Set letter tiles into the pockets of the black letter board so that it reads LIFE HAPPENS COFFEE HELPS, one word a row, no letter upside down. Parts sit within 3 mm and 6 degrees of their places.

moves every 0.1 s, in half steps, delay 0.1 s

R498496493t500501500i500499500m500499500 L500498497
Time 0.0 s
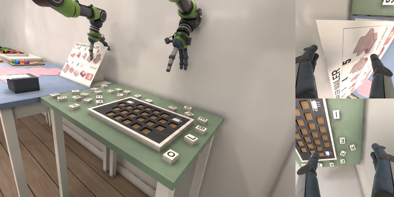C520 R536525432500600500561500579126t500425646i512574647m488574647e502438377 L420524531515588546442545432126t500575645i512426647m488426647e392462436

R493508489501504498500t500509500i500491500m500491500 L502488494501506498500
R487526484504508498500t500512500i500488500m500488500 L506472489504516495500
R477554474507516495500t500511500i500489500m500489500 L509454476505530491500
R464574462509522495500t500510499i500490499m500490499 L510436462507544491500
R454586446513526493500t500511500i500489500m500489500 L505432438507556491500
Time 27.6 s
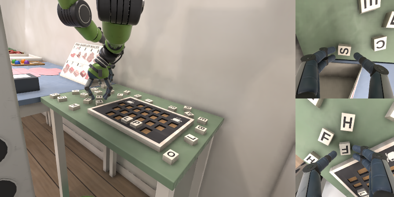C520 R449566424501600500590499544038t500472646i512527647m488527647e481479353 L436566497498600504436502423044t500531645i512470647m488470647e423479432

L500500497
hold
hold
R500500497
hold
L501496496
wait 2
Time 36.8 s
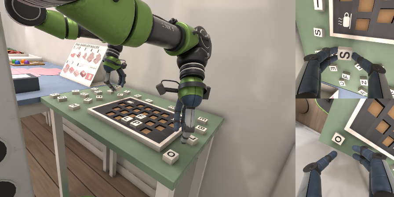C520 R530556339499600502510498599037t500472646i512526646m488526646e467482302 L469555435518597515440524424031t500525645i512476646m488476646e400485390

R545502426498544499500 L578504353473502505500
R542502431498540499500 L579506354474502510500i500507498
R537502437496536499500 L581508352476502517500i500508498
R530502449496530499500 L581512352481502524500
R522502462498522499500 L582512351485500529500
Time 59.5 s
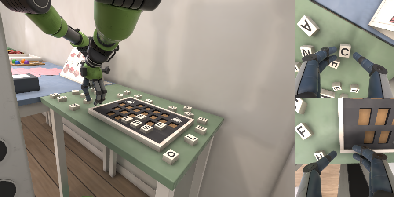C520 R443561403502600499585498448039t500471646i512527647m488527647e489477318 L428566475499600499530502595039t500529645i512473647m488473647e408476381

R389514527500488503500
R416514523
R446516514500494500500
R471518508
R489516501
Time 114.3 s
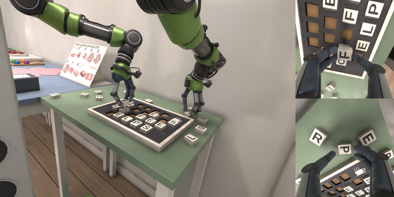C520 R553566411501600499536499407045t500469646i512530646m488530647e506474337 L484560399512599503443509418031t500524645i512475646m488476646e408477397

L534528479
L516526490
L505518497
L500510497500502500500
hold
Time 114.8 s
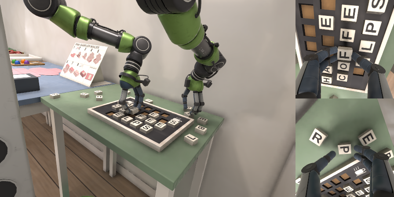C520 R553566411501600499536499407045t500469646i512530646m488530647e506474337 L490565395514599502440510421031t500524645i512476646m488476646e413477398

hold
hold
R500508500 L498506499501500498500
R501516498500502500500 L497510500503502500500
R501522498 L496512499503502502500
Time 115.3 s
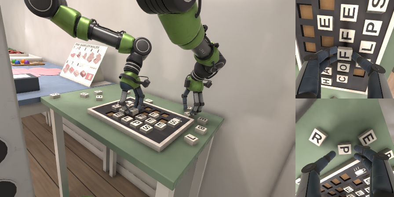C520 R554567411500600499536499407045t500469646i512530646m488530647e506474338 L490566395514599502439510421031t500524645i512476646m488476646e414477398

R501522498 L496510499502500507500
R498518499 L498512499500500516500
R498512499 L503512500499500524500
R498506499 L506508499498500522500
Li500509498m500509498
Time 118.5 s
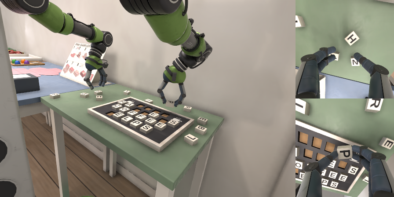C520 R526558406500600508600500494032t500476645i512525647m488525646e497476332 L432559450506599510446512416044t500531645i512470647m488470647e405476383

R412506482508396493500m500493498 L334512466487492510500
R415510482506398492500 L341514441485492506500
R422512482506408492500 L359516430489492504500
R431516484506418492500t500508498 L380518429
R444520487505436494500i500493498m500493498 L407520440498496503500
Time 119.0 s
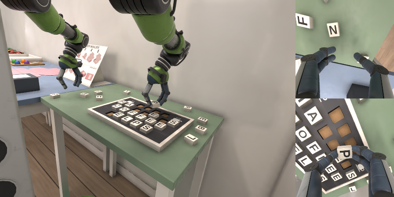C520 R510559403499599512581493559032t500476645i512525646m488525646e493477330 L401561443502600502451503413044t500531645i512470647m488470647e413475375

R457524489504452495500t500509498 L433520452499496504500
R475526493502470497500 L459522471
R488524496 L480524484
R496518499
L497510498
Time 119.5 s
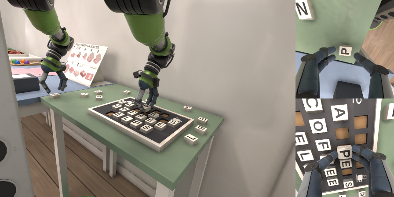C520 R503564402498599514562490578031t500476645i512525646m488525646e492477330 L391565436501600502453502412044t500531645i512470647m488470647e417474374

hold
Rt500507498i500494499 L498500499500500500500
hold
hold
R500504497500500497500 L498508499
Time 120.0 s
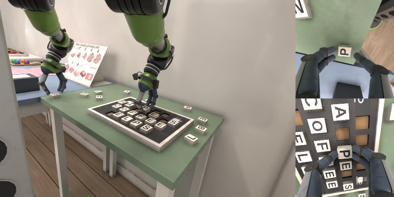C520 R503565402498599514562490578032t500476645i512525646m488525646e492477331 L391566435501600501453502412044t500531645i512470647m488470647e417474374

R500508497498500496500m500494498 L497514500
R499510494497500495500 L497520500
R499510494491500495500i500495499m500494499 L500520500
R498512499484500495500 L500518500
R498512506477500494500 L501512498
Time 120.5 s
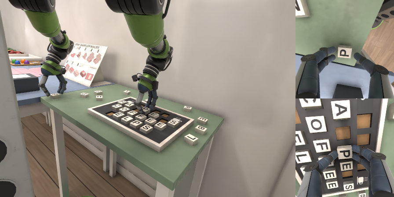C520 R503567401501599511561491578032t500476645i512525646m488525646e492476333 L390569436501600501453502412044t500531645i512470647m488470647e416475376

R498510506479500494500i500493498m500493498 L500508497
hold
hold
Rt500508498i500493498m500492498
R498502499500500500500t500509498i500492498
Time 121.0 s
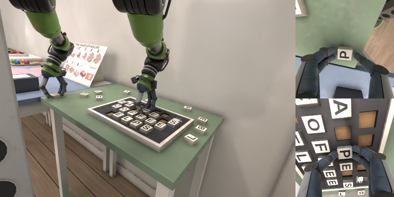C520 R503568402504600501561497579032t500476645i512525646m488525646e494475340 L390571436501600501453501412044t500531645i512470647m488470647e416475376

Rm500492498
hold
Rt500507499i500494499m500494499 Lt500497501i500504500m500504500
Rt500502500i500498500m500498500 L500500500t500496501i500505500m500505500
R498500499t500499500i500501500m500501500 Lt500496500i500505500m500505500
R498498499t500498500i500502500m500502500 Lt500498500i500501500m500501500
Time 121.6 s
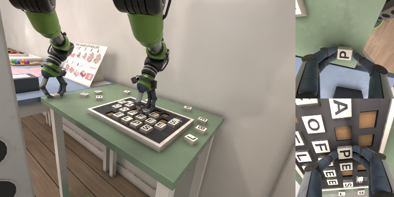C520 R503568402503600500561498579032t500476645i512526647m488526647e494475340 L390571436501600501453502412038t500528646i512474647m488473647e416475376

R500494497t500496500i500503500m500503500 L498500499t500493498i500505499m500505499
R500478497t500496500i500503500 Lt500497500i500502500m500503500
R501462496t500496500i500502500 L500498497t500494499i500505499m500505499
R507460488503500500500 L500488497t500488496i500510497m500510497
R519468476506502499500 L500476497t500484494i500512496m500512496
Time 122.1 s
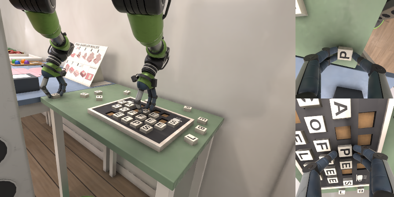C520 R503565402504600501561497579040t500472645i512529647m488529647e493475338 L390571436501600501453502412033t500526645i512476646m488475647e416475376

R534478463507504498500t500499501m500501500 L500458497t500487496i500510497m500510497
R546482447508506496500 L503446500i500511497m500511497
R557484438508508496500t500499500 L517444511t500489497
R563486430511510496500 L537452527500502497500i500510498m500510498
R567488428509510495500 L567464545501504496500t500489497
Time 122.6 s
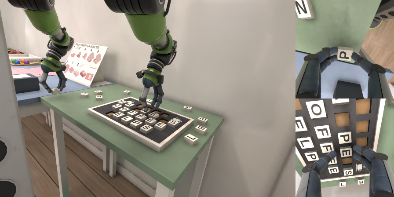C520 R511560394505600505564493577043t500470646i512529647m488529647e491477326 L392562437501600501453502412031t500524645i512476646m488476646e416474373

R568490426508510493500 L594474561502506494500t500490497
R567494428505510494500 L619480566508508493500i500509497m500509497
R568498426504510495500 L637484559512510491500t500491498i500509498m500509498
R568502426501510496500 L650486539514510488500t500492498i500508498m500508498
R570504428500510497500 L656488518514510486500
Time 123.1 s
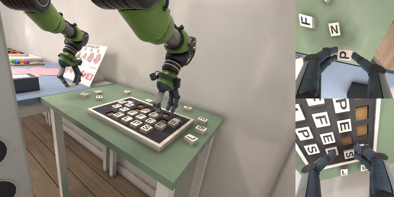C520 R525559380508599510569487572043t500469645i512529647m488529647e487477317 L412558448504600506449507415031t500525645i512476646m488476646e408475379

R568508426498510499500 L657492491511508483500i500507498m500507498
R567512428498508499500 L658496471505508484500t500492498
R562514434497508500500 L654500450498508486500
R553516442494506501500 L649502437493506489500
R541518458492506504500 L643506424491506493500
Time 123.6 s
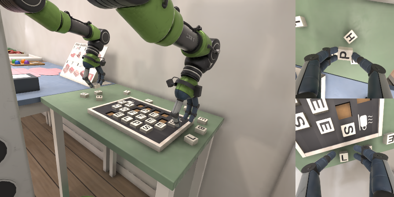C520 R538561366509599509573488567043t500469645i512529647m488529647e486477317 L443557445512599510445515418031t500525645i512476646m488476646e402476384

R529518469492504507500 L640508416488506496500
R516522482491502508500 L637508410489506501500
R510524490493502509500 L633510401490506503500
R502518497 L630510399
R500510497496500505500 L626510398494504498500
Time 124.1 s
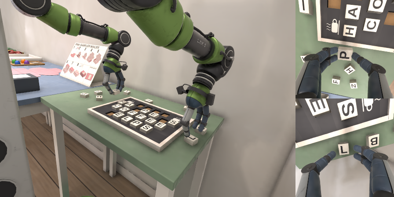C520 R543565361504600504575495566043t500469645i512529647m488529647e491477321 L471558429512599504441510420031t500525645i512476646m488476646e407477395

L614514404495504496500
L598518414
L576520433498502496500
L555518449
L532520469500502497500
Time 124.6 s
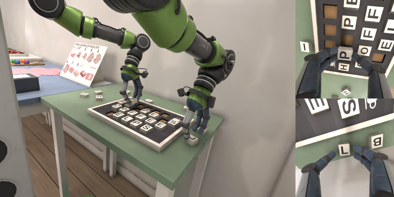C520 R543566361502600502575497566043t500469645i512529647m488529647e492477321 L491561412513599502440510421031t500525645i512476646m488476646e417477399

L517520485
L505518494
hold
hold
hold
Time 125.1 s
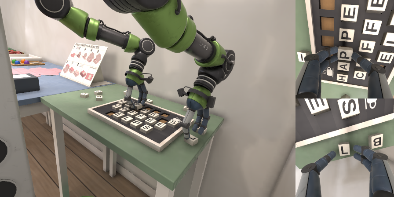C520 R543566361502600502575497566043t500469645i512529647m488529647e492477321 L494565409514599502439510421031t500525645i512476646m488476646e419477400

hold
R498508499499500502500t500502500i500498500m500498500 L498504499501498498500
R498516499t500506499i500495499m500495499 L498510499502498497500
R498520499498498503500t500502500i500498500m500497500 L496512499503498500500
R497520500m500499500 L496512499501498506500
R497516500m500501500 L500512500500500516500
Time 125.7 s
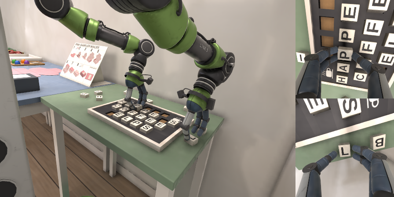C520 R543568361501600502574498567037t500473645i512527646m488526647e494477323 L494566409514599503440511421031t500525645i512476646m488476646e420477400

R498512499 L506512499499500524500
R498508499 L506508499498500522500
hold
hold
hold
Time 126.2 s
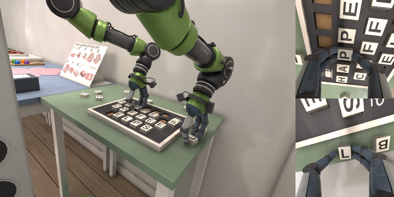C520 R543571361501600501574499567038t500472645i512527647m488527646e494477324 L494568409502600502439503421031t500525645i512476646m488476646e428476402

hold
hold
Rt500504500i500495500m500495500 Lt500496499i500504499m500504499
R500500500 L500500500t500501500i500501500m500501500
Rt500504500i500495500m500495500 L498498499t500502500i500499500m500499500
Rt500500501i500499500m500499500 L498492499t500503500i500497500m500497500
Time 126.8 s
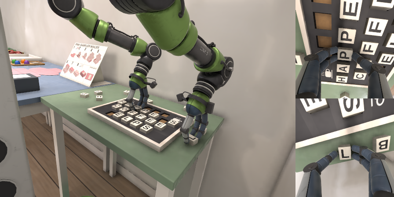C520 R543571361501600501574499567032t500475645i512524647m488524646e494477324 L495568409502600502439503421032t500525645i512476647m488476646e428476402

Rt500506499i500495499m500495499 L498478499t500504500i500496500m500496500
R498496499t500514495i500489496m500489497 L497462500500502500500i500496500m500496500
R497488498t500520492i500484495m500485495 L485462506500516500500i500496500m500496500
R497476498500500497500t500516494i500487496m500488496 L473468515501532498500t500502501
R497458498505500491500t500513495 L455478525505552494500
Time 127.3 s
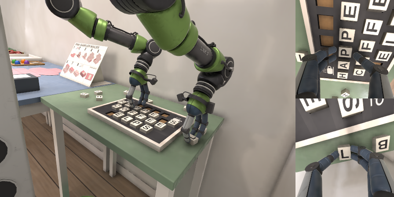C520 R543570361501600501574499567025t500479644i512521646m488521646e494477323 L494563410502600502436503423042t500530645i512471647m488470647e425476401

R494442501511502486500t500512496i500488496 L441480533507568488500
R483442515514512486500m500489497 L429482538511580486500
R468450534513524490500t500511497i500489497 L424484542511588489500
R451464563511540499500 L423488543512592497500
R436474587508556506500m500490497 L423492546511594506500
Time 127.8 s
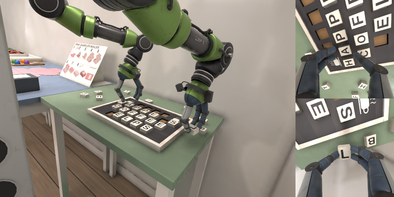C520 R540560364509599507579489561025t500479645i512521646m488521646e486477317 L482559417512599504408513463044t500531646i512470647m488469647e411477398

R424482606507568513500i500490497m500491497 L426496546505594517500
R416486617505574517500t500510497i500491498 L427500547501594524500
R409490622506578518500m500492497 L426502546500596523500
R405494624508580516500t500509497 L423502546500596516500
R402498624508582516500i500492498m500493498 L420504547501598508500
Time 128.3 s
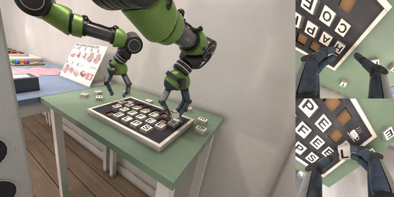C520 R528557383506600508597492524025t500478645i512520647m488520646e488477319 L469559425505600500402505520044t500531646i512470647m488469647e405477396

R404500623508582516500i500492497 L417506547502600504500
R404506623508582516500 L419508548502600501500
R406510622508580516500t500508498 L420510547502598501500
R415514614506574515500 L428512543503590500500
R428518598506564512500 L438516537503580500500
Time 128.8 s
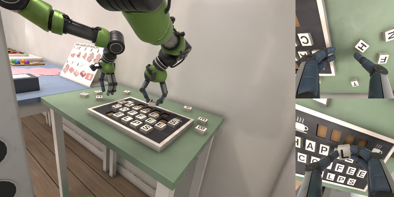C520 R508558410501600509594502465025t500478645i512520646m488521646e491477324 L452561436501600498440502580044t500531646i512470647m488469647e389474386

R443522575505550509500t500509497m500492498 L451518530503564500500
R459524552504536508500 L464520520503548500500
R475526531503522505500 L477522513504530498500
R488526516 L489522504501516498500
R496520505 L494518501
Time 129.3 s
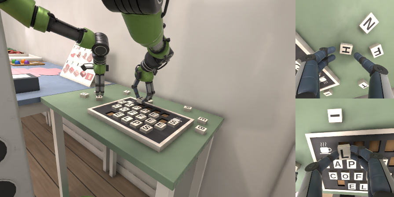C520 R498563423499599511579508440025t500478645i512520646m488520646e491477329 L444564441500600498474502596044t500531646i512470647m488469647e385472379

L498510499
hold
hold
hold
R501506498500500497500 L498506499
R501512498497500495500 L500514500
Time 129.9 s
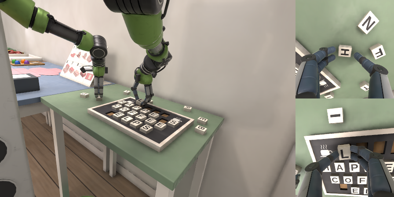C520 R498565423499599512579508439025t500478645i512520646m488520646e492477330 L444566441500600498476502597044t500531646i512470647m488469647e386472379

R500512497494500495500 L500520500
R501512496491500495500 L501520498
R500510500484500495500 L501516498
R498510503477500494500 L500512497
R498508506478500495500
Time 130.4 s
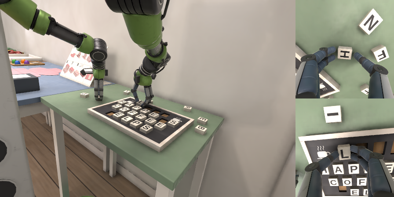C520 R498567423501600507579503439025t500478645i512520646m488520646e492476332 L444570441500600498475502597044t500531646i512470647m488469647e387472380

L498504499
L500502500
Rt500510497i500490497m500490496
Ri500489497
Rt500511497m500489496
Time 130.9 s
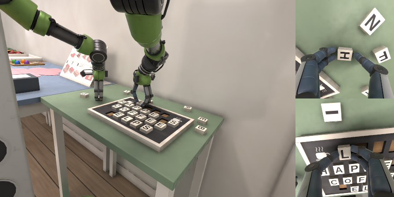C520 R498568424503600497579496439025t500479644i512521646m488521646e493475338 L444571441500600498475502597044t500531646i512470647m488469647e388473380

Rt500508498i500492498m500492498 Lt500495500i500504500m500504500
R501502498t500503499i500497499m500497499 L501500498t500494500i500505500m500505500
R501500498t500499500i500501500m500501500 L503502500t500494500i500505500m500505500
R501498498t500498500i500502500m500502500 Lt500499500i500501500m500501500
R500494500t500496500i500503500m500503500 Lt500494498i500505499m500504499
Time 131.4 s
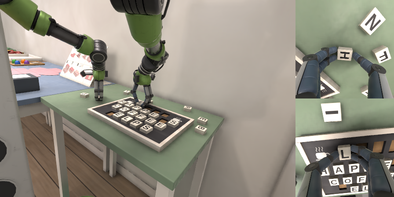C520 R498568424503600497579496439027t500478644i512522646m488522646e493475338 L444571441500600498475502597035t500526646i512474647m488473647e388473380

R500478500t500495500i500504500m500504500 Lt500489497i500508498m500508498
R500462500t500493501i500507500m500507500 L500496497t500487495i500510497m500510497
R503462505 L500486497t500489497
R507470513t500496501 L498476496i500510498
R515480530502502501500 L498458499
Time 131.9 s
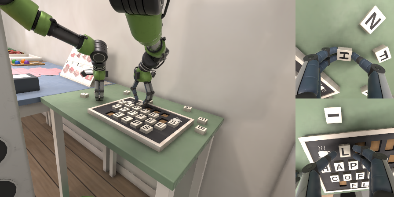C520 R499563424503600497579496439042t500470645i512529647m488529646e493476337 L444570441500600498475502597031t500523645i512475646m488475646e387473380

R521486544 L501446496501502498500m500509498
R526490554502502501500t500499500 L508444483500510500500i500509498
R528494558502502501500 L518450461498522499500t500490497m500508498
R530498559502502501500 L536460432496538499500t500491498i500508498
R530502559502502501500 L550472404492554497500
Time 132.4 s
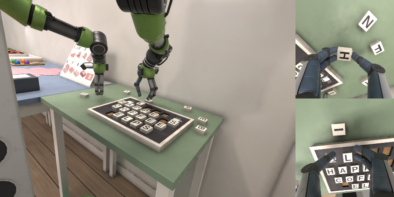C520 R503561434502600498578497438044t500469645i512530647m488530646e496473347 L446561438501600498482502598031t500524645i512475647m488475646e381470380

R525506553502502501500 L562480383491566495500
R521510542502502501500 L567488370489574494500i500507498m500507499
R513512528 L572496363488576493500t500492498
R508514516 L572504363489576491500m500506499
R505516507 L567512372489570491500t500493498i500506498
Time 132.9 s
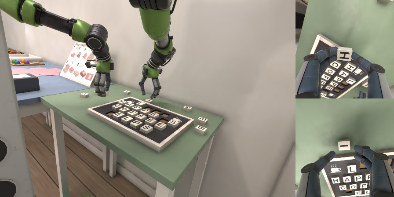C520 R508563443501600498577498437045t500468645i512530647m488530646e500468359 L458558415501600492527507596031t500524645i512475647m488475647e374469395

R503520500 L558516388491562493500t500494498
R501514498 L544524412492548494500m500505499
L531528438494534495500
L517530462495520496500t500492498m500506499
L508528481i500507498m500507498
